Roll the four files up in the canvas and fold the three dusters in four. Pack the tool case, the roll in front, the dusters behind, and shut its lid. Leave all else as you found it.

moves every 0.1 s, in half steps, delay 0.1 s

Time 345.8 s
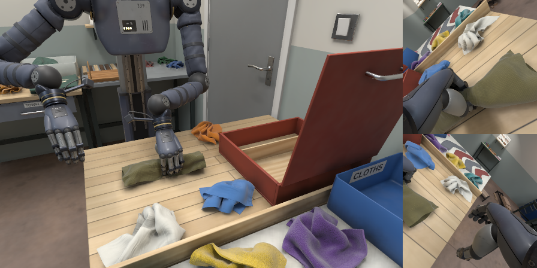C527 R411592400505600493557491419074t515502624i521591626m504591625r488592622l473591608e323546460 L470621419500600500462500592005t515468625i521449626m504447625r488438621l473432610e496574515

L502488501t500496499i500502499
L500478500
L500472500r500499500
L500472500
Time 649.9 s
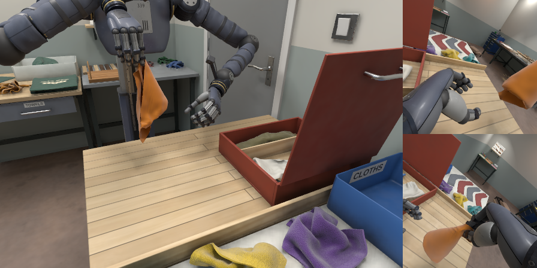C527 R456533425512599495554489417000t516542624i523552626m505548626r487547622l472549609e371524419 L492579441420547462457500590048t515485624i521421626m504422625r488421622l473420609e553539552

hold
hold
hold
hold
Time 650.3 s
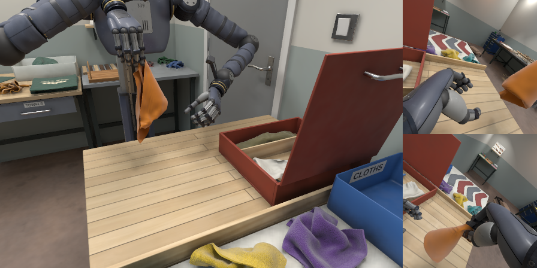C527 R456533425512599495554489417000t516542624i523552626m505548626r487547622l472549609e371524419 L491579441420547462457500590048t515485624i521421626m504422625r488421622l473420609e553539552

hold
hold
hold
hold
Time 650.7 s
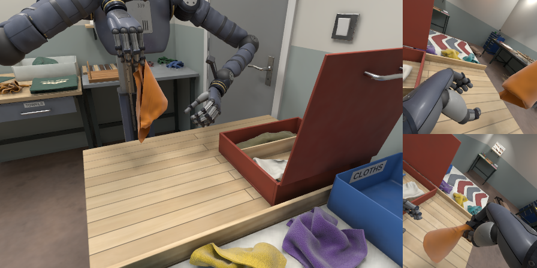C527 R456533425512599495554489417000t516542624i523552626m505548626r487547622l472549609e371524419 L491579441420547462457500590048t515485624i521421626m504422625r488421622l473420609e553539552

hold
hold
hold
hold
